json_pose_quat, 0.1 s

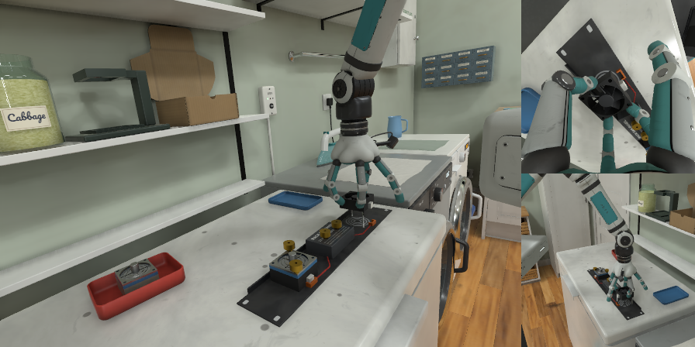R 543 88 69, 0 0 -100, -53 85 0, 61, tips 0 -39 146, 89 -29 145, 22 31 146, -23 31 146, -95 -31 143. Base. Camera -27 470 313, 94 -25 -24, -29 -95 -11
{"arm": {"position": [0.543, 0.088, 0.069], "rotation": [0.001, -0.275, 0.961, -0.001], "gripper": 0.061, "thumb": [0.000, -0.039, 0.146], "index": [0.089, -0.029, 0.145], "middle": [0.022, 0.031, 0.146], "ring": [-0.023, 0.031, 0.146], "little": [-0.095, -0.031, 0.143]}, "base": [0.000, 0.000, 0.000]}

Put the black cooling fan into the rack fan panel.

{"arm": {"position": [0.543, 0.087, 0.062], "gripper": 0.046, "thumb": [0.000, -0.022, 0.140], "middle": [0.018, 0.018, 0.142], "ring": [-0.018, 0.017, 0.142]}}
